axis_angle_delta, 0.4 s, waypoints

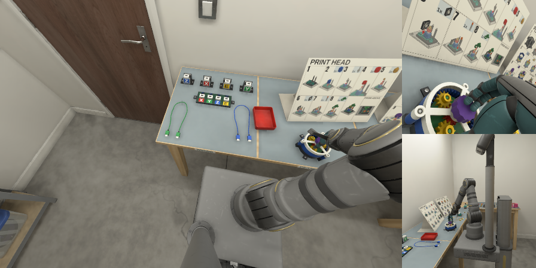R 364 -276 92, 2 -2 -100, 76 -65 2, 45, tips 13 10 105, 18 68 105, 3 68 105. Base. Camera 1 171 686, 46 9 -88, 19 -98 0

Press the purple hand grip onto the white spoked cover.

position: 1.8 -1.6 0.5; rotation: 0.65 0.76 -0.01 1.5; gripper: 4.6; thumb: 0.0 0.0 0.0; index: 0.0 0.0 0.0; middle: 0.1 0.1 0.1
base: 0.0 0.0 0.0
